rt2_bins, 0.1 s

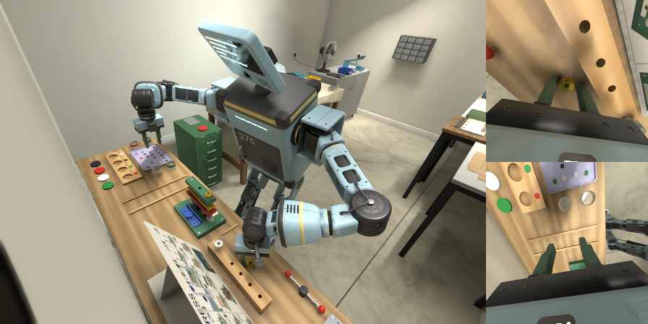R 414 -342 221, -1 -1 -100, -99 11 1, 46. L 434 279 15, 1 1 -100, 63 -78 0, 39. Base. Camera 804 539 761, -62 -54 -58, -68 73 5

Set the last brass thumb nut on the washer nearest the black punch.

0 128 128 128 128 128 128 149 128 128 128 128 128 128 204 128 128 128
